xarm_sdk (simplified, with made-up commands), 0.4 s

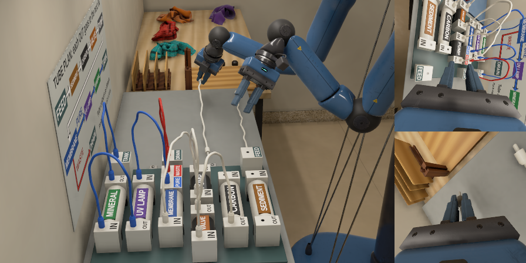R 503 -479 82, 19 -47 -86, -73 52 -44, 13. L 513 106 245, 58 37 -73, 81 -18 56, 29. Base. Camera 859 1308 848, -16 -86 -48, -98 20 -3
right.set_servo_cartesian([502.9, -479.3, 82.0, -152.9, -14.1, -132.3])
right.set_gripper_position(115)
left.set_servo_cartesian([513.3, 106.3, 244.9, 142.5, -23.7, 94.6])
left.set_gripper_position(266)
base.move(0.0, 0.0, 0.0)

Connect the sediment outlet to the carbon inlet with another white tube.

right.set_servo_cartesian([503.5, -464.9, 93.0, -156.0, 0.7, -135.3])
right.set_gripper_position(0)
left.set_servo_cartesian([524.9, 57.5, 205.0, 148.1, -24.2, 95.0])
left.set_gripper_position(271)
base.move(0.1, 0.0, 0.0)
